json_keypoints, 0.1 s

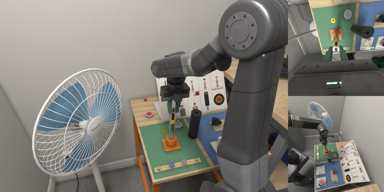R 356 -278 228, 0 0 -100, -77 -63 0, 23. Base. Camera 167 347 765, 38 -72 -58, -89 -45 -3
{"arm": {"points": [355.8, -278.0, 347.8, 372.5, -264.5, 227.8, 339.5, -291.7, 227.8]}, "base": [0.0, 0.0, 0.000]}

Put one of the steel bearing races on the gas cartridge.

{"arm": {"points": [355.7, -277.9, 348.3, 381.3, -257.1, 228.3, 330.4, -298.9, 228.3]}, "base": [0.1, 0.0, 0.000]}
